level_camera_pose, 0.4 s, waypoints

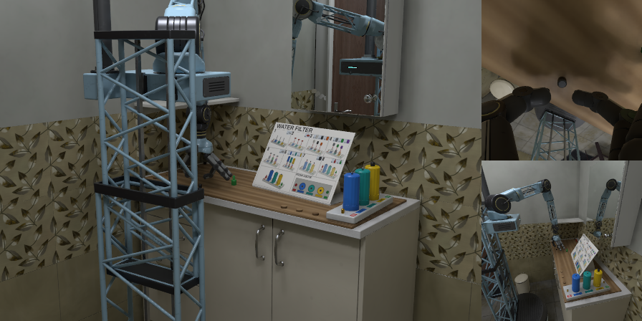R -176 580 2410, 0 100 -1, 99 0 -14, 29, tips 0 -27 158, 30 125 157, 0 25 160, -30 125 157. Base. Camera 1493, 0 20 98, 100 0 0
R456645852500600499599500486029t500500500i500500500m500500500r500500500 B500500500

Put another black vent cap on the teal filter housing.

R456654853499600499599501485029
